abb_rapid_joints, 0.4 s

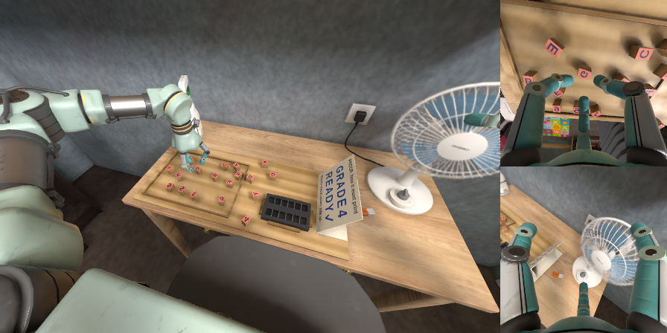R joints 48 73 0 135 -124 90 -77, 448 -313 388, 84 36 -41, 33 -93 -14, 142, tips 0 -82 147, 71 41 147, -71 41 147. L joints 99 57 -108 100 -115 94 -40, 487 350 73, 0 0 -100, 59 -81 0, 37, tips 0 26 147, 23 -13 147, -23 -13 147. Torso joints 273. Base. Head 16 47. Camera 101 22 548, 66 19 -73, 28 -96 0
T_ROB_R: MoveAbsJ [47.8,73.3,0.3,135.0,-123.8,90.1,-76.9], vmax, fine, tool0;
T_ROB_R: g_MoveTo 142.1;
T_ROB_R: Set_thumb [0.0,-81.8,146.7];
T_ROB_R: Set_index [70.7,40.8,146.7];
T_ROB_R: Set_middle [-70.7,40.8,146.7];
T_ROB_L: MoveAbsJ [99.2,57.4,-108.5,100.2,-115.4,93.8,-40.1], vmax, fine, tool0;
T_ROB_L: g_MoveTo 36.8;
T_ROB_L: Set_thumb [0.0,26.2,146.7];
T_ROB_L: Set_index [22.9,-13.3,147.0];
T_ROB_L: Set_middle [-23.2,-12.8,147.0];
Set_torso [273.1];
Set_base [0.0,0.0,0.0];
Set_head [16.3,46.7];

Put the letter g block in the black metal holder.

T_ROB_L: MoveAbsJ [99.6,57.3,-110.4,99.8,-114.3,91.8,-59.1], vmax, fine, tool0;
T_ROB_L: g_MoveTo 36.9;
T_ROB_L: Set_thumb [0.0,26.3,146.7];
T_ROB_L: Set_index [23.2,-13.3,147.1];
T_ROB_L: Set_middle [-23.4,-12.8,147.0];
Set_base [0.0,-0.2,0.0];
